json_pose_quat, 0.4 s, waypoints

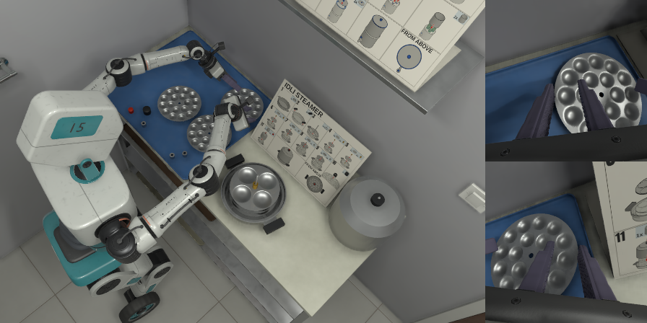R 731 50 894, 62 16 -77, -18 -92 -34, 38. L 765 207 893, 51 -39 -77, -19 -92 34, 38. Base. Camera 55 -707 2394, 31 35 -88, 82 -57 6
{"right": {"position": [0.731, 0.050, 0.894], "rotation": [0.133, -0.929, 0.144, -0.313], "gripper": 0.038}, "left": {"position": [0.765, 0.207, 0.893], "rotation": [0.195, 0.939, -0.045, 0.278], "gripper": 0.038}, "base": [0.000, 0.000, 0.000]}

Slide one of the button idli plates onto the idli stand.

{"right": {"position": [0.732, 0.053, 0.871]}, "left": {"position": [0.764, 0.204, 0.871], "rotation": [0.194, 0.939, -0.047, 0.281]}}
